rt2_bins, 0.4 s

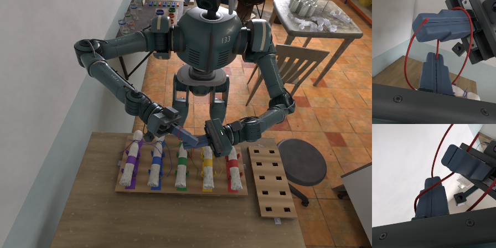R 593 -71 329, 54 83 -9, -67 36 -65, 0. L 580 -87 282, 28 -96 -1, -96 -28 0, 0. Base. Camera 838 -95 771, -56 1 -83, -2 100 2

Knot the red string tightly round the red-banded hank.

0 124 129 126 82 118 155 255 111 165 130 133 124 126 255 128 128 128
